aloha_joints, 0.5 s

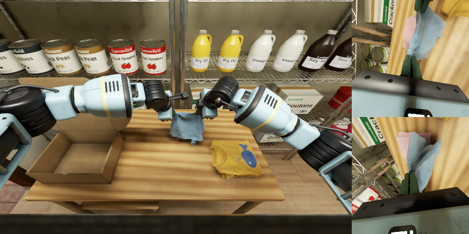R joints 74 29 -63 96 -128 78 144, 569 -104 1023, 47 22 -85, -87 -2 -49, 2. L joints 97 21 -97 91 62 -59 -14, 565 15 1019, 49 -26 -83, -87 -1 -50, 3. Torso joints 510. Base. Head 0 44. Camera 106 0 1439, 72 0 -69, 0 -100 0
[1.699, 0.369, -1.698, 1.590, 1.083, -1.027, -0.245, 0.02, 1.285, 0.513, -1.099, 1.676, -2.242, 1.364, 2.507, 0.02, 0.510, 0.000, 0.000, 0.000, 0.001, 0.768]

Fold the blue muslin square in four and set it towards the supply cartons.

[1.695, 0.328, -1.668, 1.689, 1.067, -1.215, 0.093, 0.04, 1.308, 0.546, -1.080, 1.633, -2.028, 1.380, 2.215, 0.01, 0.510, 0.000, 0.000, 0.000, 0.001, 0.767]
